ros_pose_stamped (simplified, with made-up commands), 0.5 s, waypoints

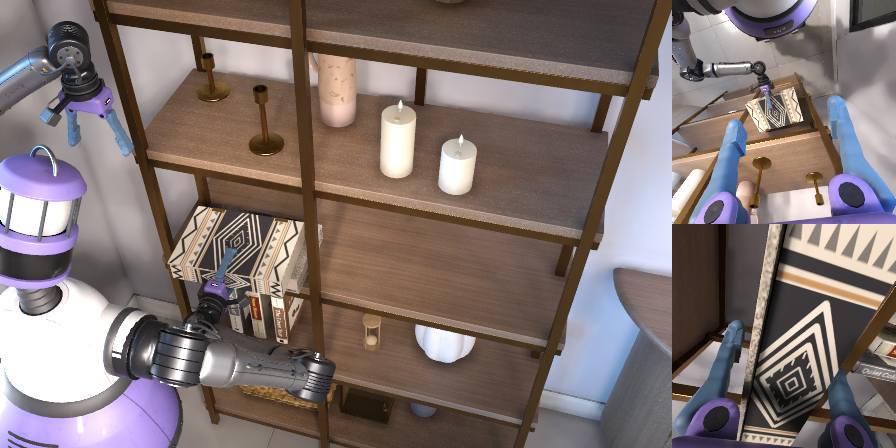R 497 -146 983, 100 0 1, 1 0 -100, 91. L 308 -17 1503, 0 0 -100, 0 100 0, 100. Camera -595 -778 2354, 67 22 -71, 29 -96 -2
right_pose: {position: {x: 0.4966, y: -0.1458, z: 0.9833}, orientation: {x: -0.498, y: 0.496, z: -0.504, w: 0.502}}
right_gripper: {position: 0.0910}
left_pose: {position: {x: 0.3080, y: -0.0174, z: 1.5031}, orientation: {x: 0.000, y: 1.000, z: -0.001, w: 0.001}}
left_gripper: {position: 0.1000}

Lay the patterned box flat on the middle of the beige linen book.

right_pose: {position: {x: 0.4838, y: -0.1478, z: 0.9834}, orientation: {x: -0.512, y: 0.486, z: -0.489, w: 0.512}}
right_gripper: {position: 0.1000}
left_pose: {position: {x: 0.3076, y: -0.0174, z: 1.5034}, orientation: {x: 0.000, y: 1.000, z: -0.001, w: 0.001}}
